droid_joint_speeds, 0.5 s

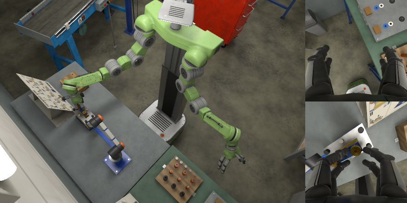R joints 11 31 47 27 132 131 -119, 635 -308 189, 0 0 -100, -50 -87 0, 33, tips 18 -25 147, 18 25 147, -18 24 146, -18 -24 146. L joints 70 -6 73 56 37 -113 121, 269 719 261, 17 47 -87, 91 -42 -5, 126, tips 18 74 147, 18 -74 147, -18 -74 147, -18 74 147. Torso joints 760. Base. Camera 845 541 1505, -39 -32 -86, -68 73 4

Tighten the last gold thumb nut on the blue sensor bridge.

[0.03, 0.00, 0.14, -0.20, 0.07, -0.11, -1.09, 0.74, 0.000, 0.000, 0.000, 0.000, 0.000, 0.000, 0.000, 0.000, 0.000, 0.000, 0.000, 0.000, 0.00, 0.00, 0.00, 0.00, 0.00, 0.00, 0.00, 0.00, 0.000, 0.000, 0.000, 0.000, 0.000, 0.000, 0.000, 0.000, 0.000, 0.000, 0.000, 0.000, 0.000, 0.000, 0.000, 0.000]
